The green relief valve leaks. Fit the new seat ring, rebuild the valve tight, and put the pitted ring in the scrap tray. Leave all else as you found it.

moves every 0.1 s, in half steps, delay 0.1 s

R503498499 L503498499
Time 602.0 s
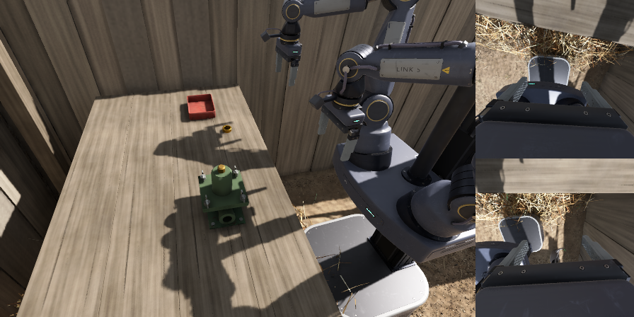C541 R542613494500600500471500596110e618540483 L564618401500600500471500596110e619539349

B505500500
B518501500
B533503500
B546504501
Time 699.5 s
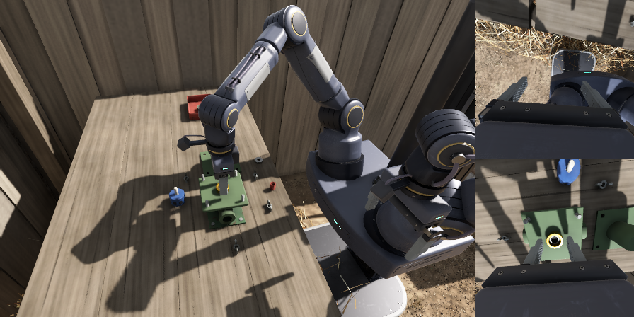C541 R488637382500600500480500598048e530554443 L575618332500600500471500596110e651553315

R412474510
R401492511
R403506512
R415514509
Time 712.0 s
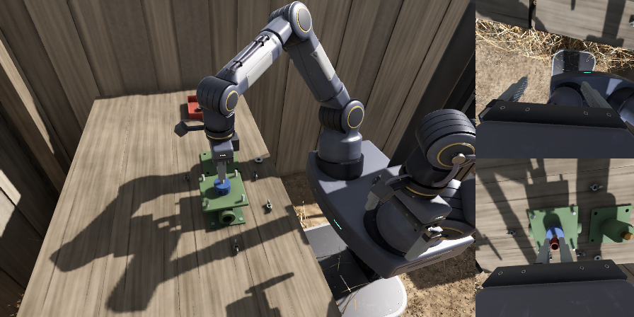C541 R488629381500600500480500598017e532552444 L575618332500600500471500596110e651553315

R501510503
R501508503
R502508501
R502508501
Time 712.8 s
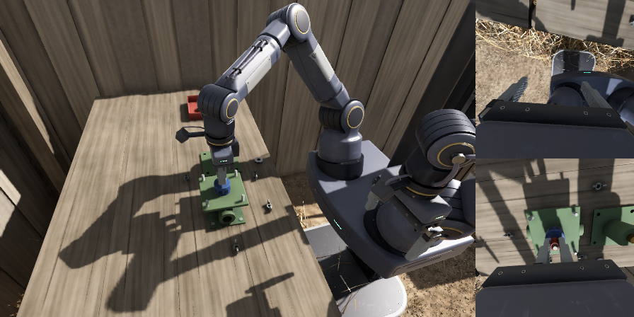C541 R488633381500600500480500598017e531553443 L575618332500600500471500596110e651553315

R501506503
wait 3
R502500501500500500513
hold
hold
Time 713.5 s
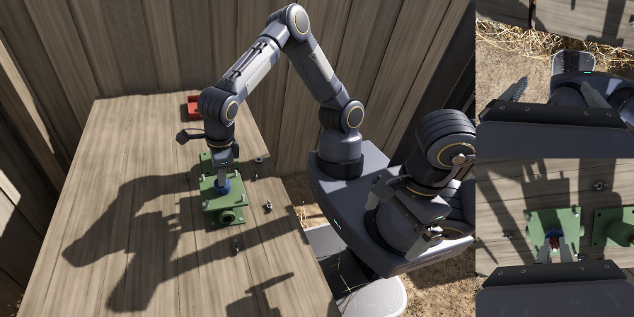C541 R488634382500600500480500598017e531554443 L575618332500600500471500596110e651553315

hold
R502498501
hold
R502480501
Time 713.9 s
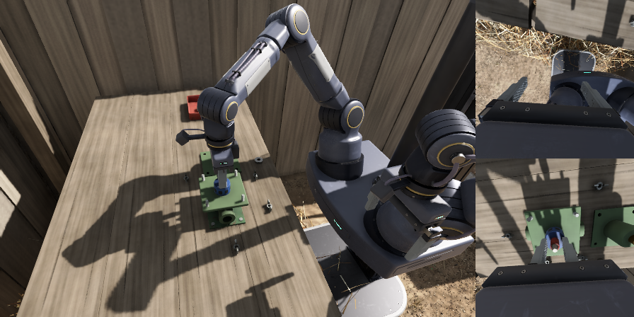C541 R488634382500600500480500598030e531554443 L575618332500600500471500596110e651553315

R502450501
R512432517499500502510
R530432546
R548458575500500500500
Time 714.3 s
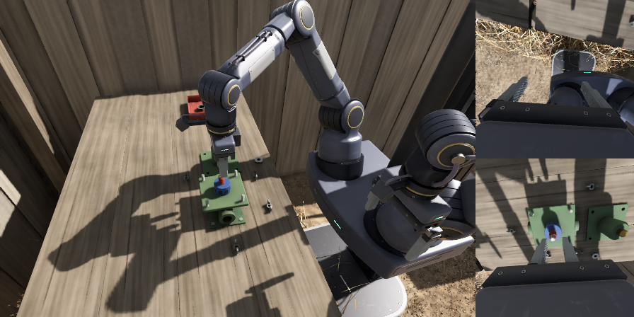C541 R490624384499600500480500598030e534551445 L575618332500600500471500596110e651553315

R557502596
R563536603
R561552602
R558560594
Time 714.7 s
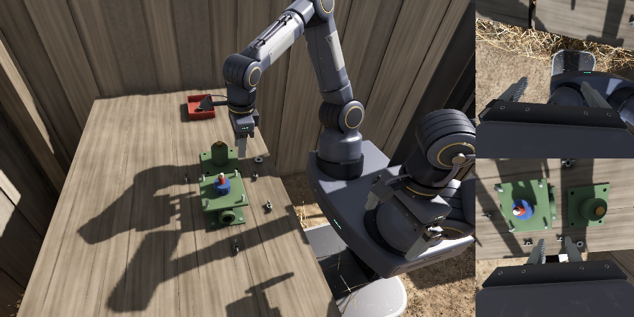C541 R503627407499600500480500598040e553543463 L575618332500600500471500596110e651553315

R557568588
R550570579
R541566565
R530558548
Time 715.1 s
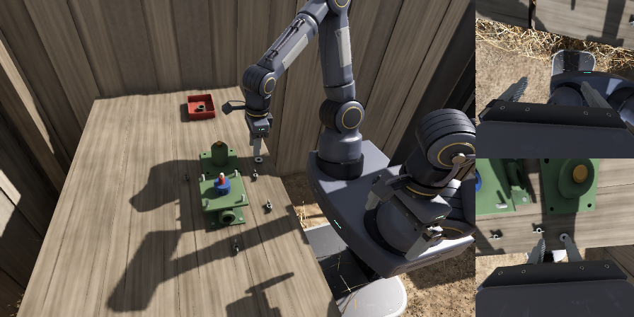C541 R513641423499600500480500598040e562542468 L575618332500600500471500596110e651553315

R518552531
R510542516
R505528507
R502512501
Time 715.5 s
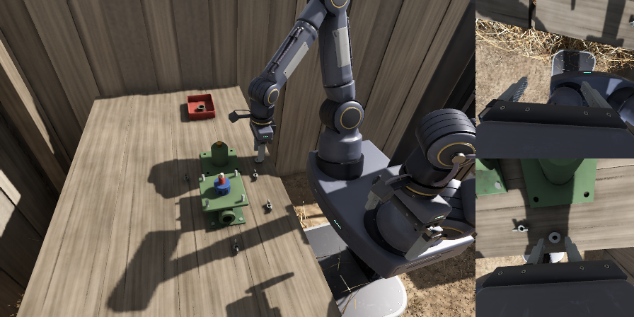C541 R516651429500600500480500598040e561542469 L575618332500600500471500596110e651553315

hold
hold
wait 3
R501500498
hold
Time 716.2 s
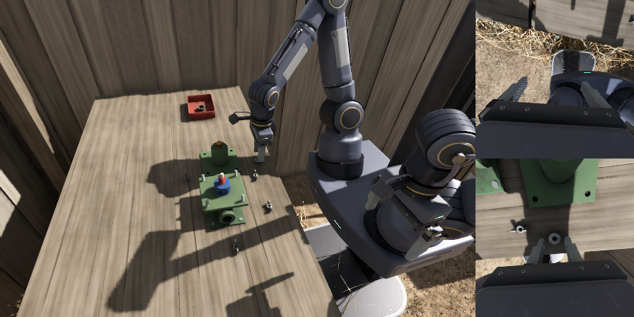C541 R517652429500600500480500598040e560542469 L575618332500600500471500596110e651553315

hold
hold
R500516500
R502530501
R502528501
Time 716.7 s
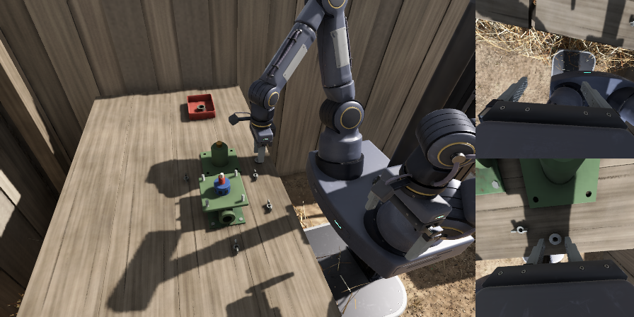C541 R516654428500600500480500598040e559543469 L575618332500600500471500596110e651553315

R502516501
hold
hold
hold
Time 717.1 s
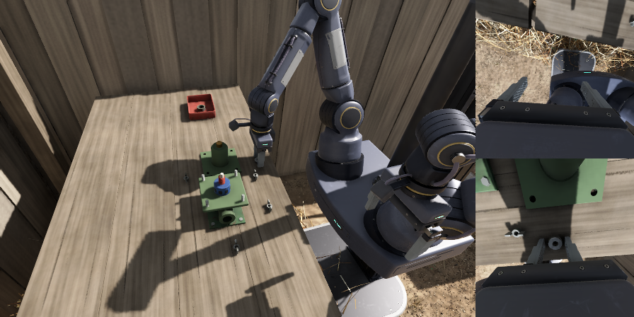C541 R517658428500600500480500598040e555544468 L575618332500600500471500596110e651553315

R500500500500500500472
hold
hold
R502498501
hold
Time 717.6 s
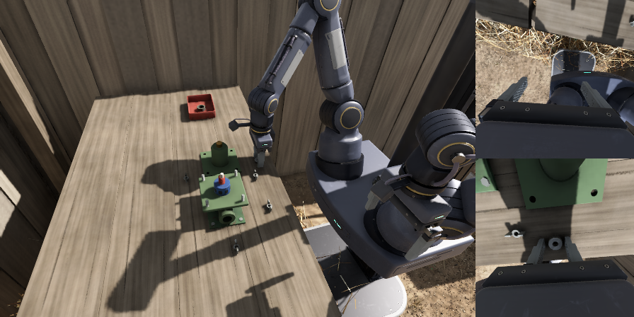C541 R517658428500600500480500598038e555544468 L575618332500600500471500596110e651553315

hold
hold
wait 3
R502488501
R499472497
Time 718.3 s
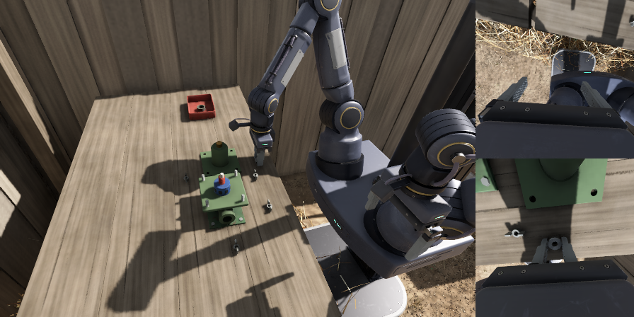C541 R517658428500600500480500598027e556543468 L575618332500600500471500596110e651553315

R488452479
R474436458
R461428436
R451426420
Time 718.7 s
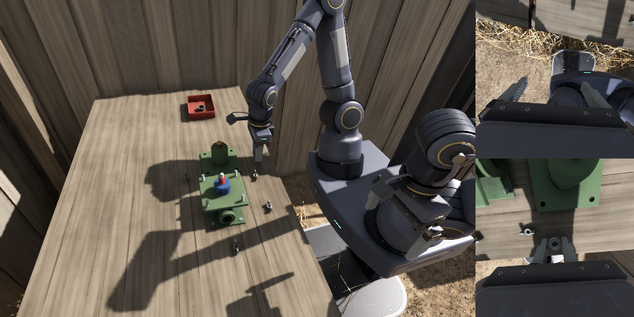C541 R514648424500600500480500598027e558543468 L575618332500600500471500596110e651553315

R447428413
R444432410e441516462
R444440410
R446446411
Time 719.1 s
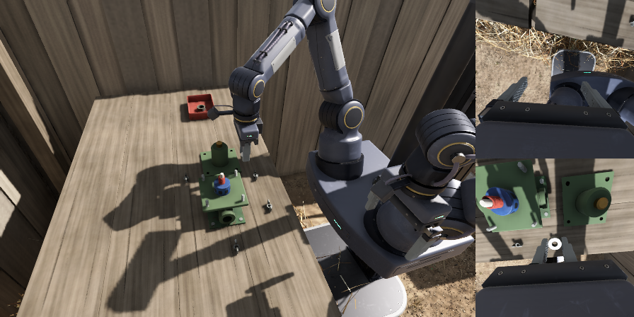C541 R502633405500600500480500598027e549545461 L575618332500600500471500596110e651553315

R452454418
R456466431
R465484445
R476502459
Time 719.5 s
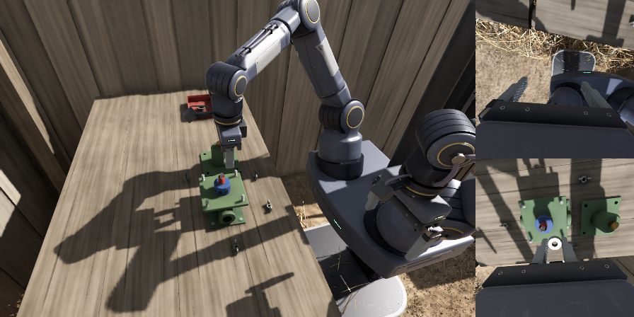C541 R491623387500600500480500598027e537549449 L575618332500600500471500596110e651553315

R488510479
R496512494
R501508503
hold
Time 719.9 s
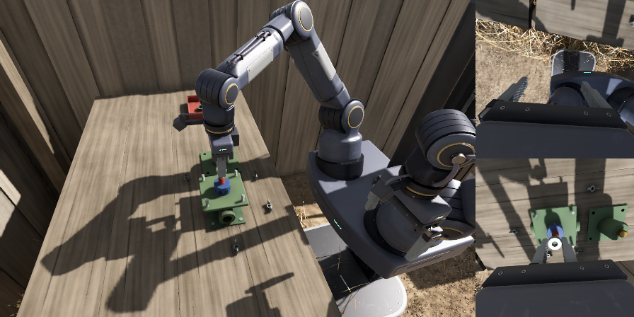C541 R488624381500600500480500598027e533552444 L575618332500600500471500596110e651553315

hold
R502498501
hold
R502502501
R502508501
R504510502
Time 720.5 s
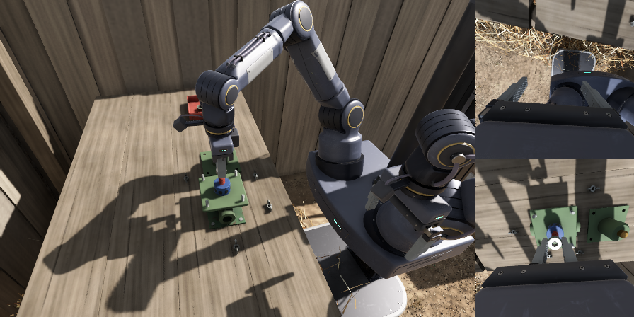C541 R488625381500600500480500598027e533552444 L575618332500600500471500596110e651553315

R503508504
R501506503
R502506501
R502508501
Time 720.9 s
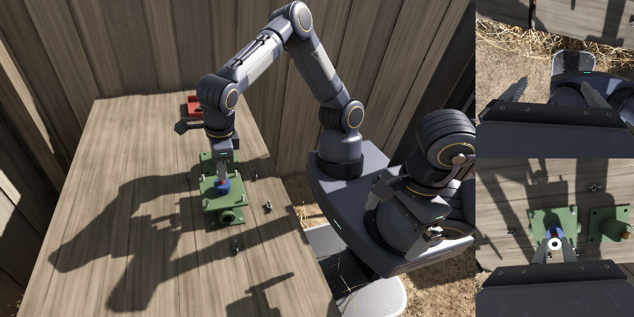C541 R488627382500600500480500598027e533552444 L575618332500600500471500596110e651553315

R502508501
hold
hold
R502500501500500500513
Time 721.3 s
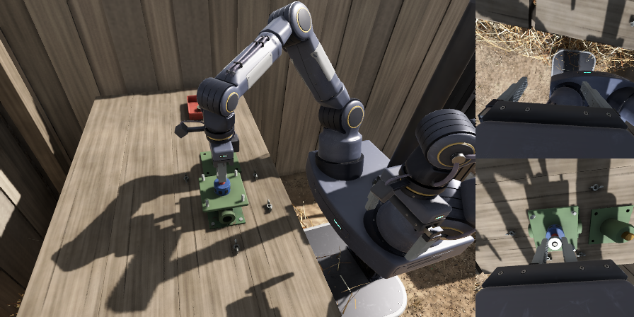C541 R488629381500600500480500598027e532552444 L575618332500600500471500596110e651553315

hold
hold
hold
R501498503
hold
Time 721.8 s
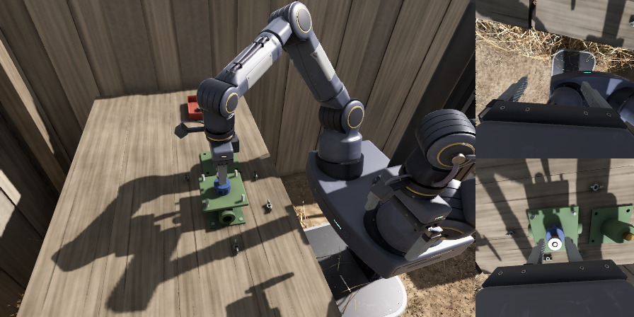C541 R488629381500600500480500598040e532553443 L575618332500600500471500596110e651553315

R502496501
R502486501
R500474504500500500534
R499462529
